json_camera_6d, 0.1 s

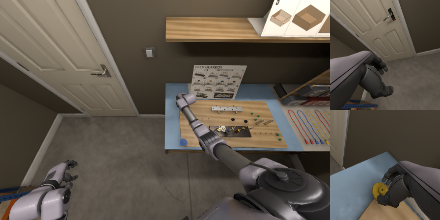R 126 -68 974, -1 47 88, -25 -85 46, 39, tips 15 20 124, 23 74 125, 5 74 125, -11 40 66, -27 37 59. L -477 322 582, 0 47 88, 49 77 -41, 44, tips 15 -18 124, 23 -76 126, 5 -76 125, -13 -76 122, -34 -77 109. Base. Head -29 62. Camera 871, 0 -47 -88
{"right": {"position": [0.126, -0.068, 0.974], "rotation": [-0.968, 0.218, -0.125, -0.251, -0.854, 0.455], "gripper": 0.039, "thumb": [0.015, 0.020, 0.124], "index": [0.023, 0.074, 0.125], "middle": [0.005, 0.074, 0.125], "ring": [-0.011, 0.040, 0.066], "little": [-0.027, 0.037, 0.059]}, "left": {"position": [-0.477, 0.322, 0.582], "rotation": [0.872, -0.430, 0.233, 0.489, 0.770, -0.410], "gripper": 0.044, "thumb": [0.015, -0.018, 0.124], "index": [0.023, -0.076, 0.126], "middle": [0.005, -0.076, 0.125], "ring": [-0.013, -0.076, 0.122], "little": [-0.034, -0.077, 0.109]}, "base": [0.000, 0.000, 0.000], "head": [-0.512, 1.081]}

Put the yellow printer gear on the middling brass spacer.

{"right": {"position": [0.126, -0.065, 0.981], "rotation": [-0.968, 0.218, -0.124, -0.251, -0.856, 0.453], "gripper": 0.032, "thumb": [0.015, 0.022, 0.124], "index": [0.023, 0.070, 0.125], "middle": [0.005, 0.070, 0.125], "ring": [-0.011, 0.040, 0.066], "little": [-0.027, 0.037, 0.059]}, "left": {"position": [-0.477, 0.322, 0.582], "rotation": [0.872, -0.431, 0.233, 0.489, 0.769, -0.410], "gripper": 0.044, "thumb": [0.014, -0.017, 0.124], "index": [0.024, -0.076, 0.126], "middle": [0.005, -0.076, 0.125], "ring": [-0.014, -0.076, 0.122], "little": [-0.035, -0.077, 0.109]}, "base": [0.000, 0.000, 0.000], "head": [-0.510, 1.079]}
